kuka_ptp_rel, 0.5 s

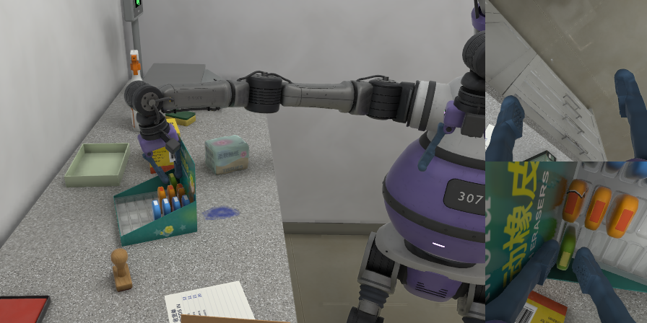R joints 98 63 -88 31 -92 111 -75, 442 -693 82, -17 17 -97, 67 -70 -24, 18. L joints 123 -4 -94 67 -57 97 -108, 438 -82 240, 0 0 -100, 0 100 0, 100. Torso joints 196. Camera 1213 -182 607, -82 -34 -47, -40 92 2

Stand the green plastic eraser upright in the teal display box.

R: PTP_REL {A1 7.22, A2 0.49, A3 0.15, A4 2.35, A5 -4.62, A6 1.01, A7 0.97}
